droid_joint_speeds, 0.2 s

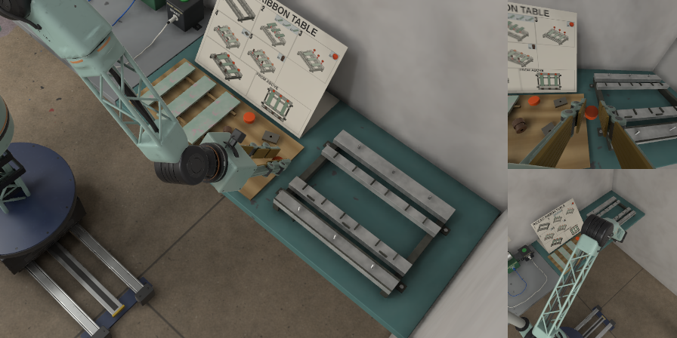R joints -13 50 97 87 44 42, 892 446 116, 19 76 -62, 97 -23 2, 32. Torso joints 165. Base. Camera 1313 -202 1349, -31 41 -86, 75 66 5

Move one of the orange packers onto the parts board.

[0.11, -0.16, 0.58, 0.46, -0.06, -0.60, 0.89, 0.000, 0.000, 0.000, 0.00]
